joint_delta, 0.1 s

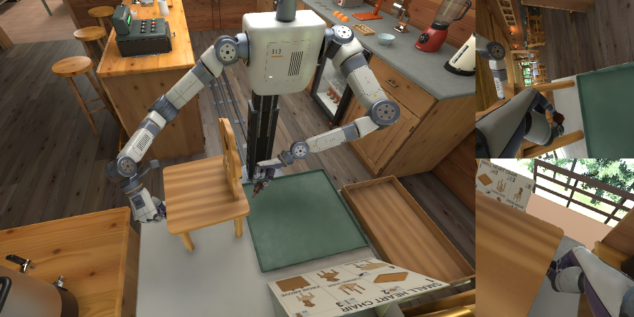R joints 17 54 0 68 84 -69 -26, 538 -518 183, -6 34 -94, 99 16 0, 0, tips 34 65 102, 21 42 63, 5 40 64, -10 38 59, -22 37 55. L joints 63 19 -110 99 15 -13 -16, 423 -147 125, 62 -46 -64, 59 81 0, 8, tips 15 -30 124, 16 -60 125, 7 -45 63, -10 -43 56, -22 -41 51. Torso joints 819. Base. Camera 937 -315 916, -65 10 -76, 16 99 -1

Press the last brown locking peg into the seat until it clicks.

R500500501500499502500500t500500500i500500501m500500500r501500500l500501500 L687439339428587735523492t504464484i507533482m500500500r500500500l500500500 B500500500
